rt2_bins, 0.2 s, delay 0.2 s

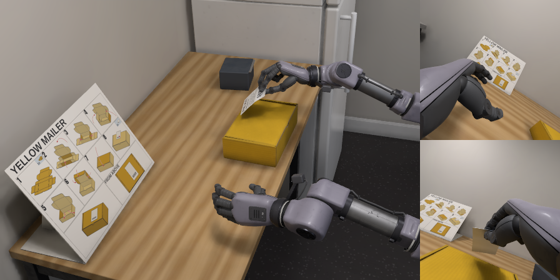R 571 -188 1030, 71 42 -56, 62 0 79, 0, tips 15 42 123, 21 52 125, 5 56 124, -12 43 55, -28 40 51. L 527 232 991, 59 -74 -32, -80 -58 -15, 72, tips 15 -3 124, 25 -91 125, 5 -90 125, -15 -91 122, -37 -89 109. Base. Camera 199 1144 1809, 32 -76 -57, -94 -35 -7

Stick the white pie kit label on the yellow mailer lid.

0 128 128 128 128 128 128 255 128 128 128 128 128 128 128 128 128 128 128 128 128 128 128 128 128 128 128 128 128 62 128 128 128 128 128 128 128 128 128 128 128 128 128 128 128 128 128 128
